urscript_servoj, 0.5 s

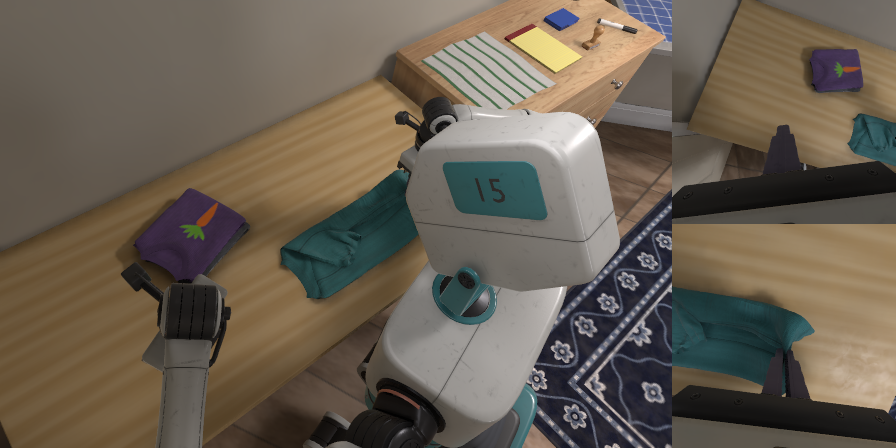R joints 118 89 -104 132 -80 101 -121, 300 -362 70, 0 -1 -100, -26 -96 1, 6. L joints 134 68 -94 116 -70 99 -119, 400 290 251, 33 -9 -94, 15 -98 15, 0. Torso joints 201. Base. Camera 85 451 1027, 26 -52 -81, -81 -57 10
servoj([2.0619, 1.5476, -1.8169, 2.3048, -1.4014, 1.7551, -2.1048]) # right
rq_move(243) # right
servoj([2.3457, 1.1915, -1.6436, 2.0273, -1.2191, 1.7278, -2.0715]) # left
rq_move(255) # left
set_torso([0.201])
set_base([0.000, 0.000, 0.0000])

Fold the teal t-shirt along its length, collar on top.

servoj([2.1049, 1.3659, -1.7406, 2.2628, -1.2725, 1.8328, -1.9588]) # right
rq_move(246) # right
rq_move(254) # left
set_base([0.000, 0.000, -0.0001])
